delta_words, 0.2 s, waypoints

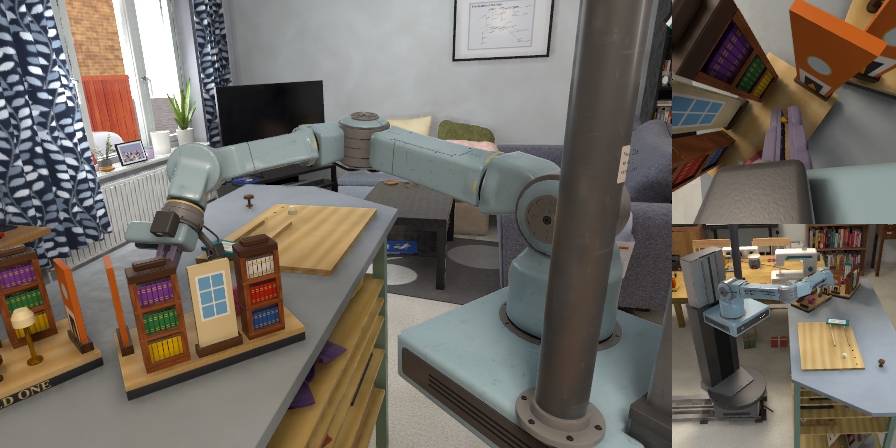R -271 284 619, -18 72 -67, -96 1 27, 5. Camera 393, -1 32 95, 100 4 0

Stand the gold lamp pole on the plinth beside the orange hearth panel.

R down 12 near 2 tipnear 1 close 2
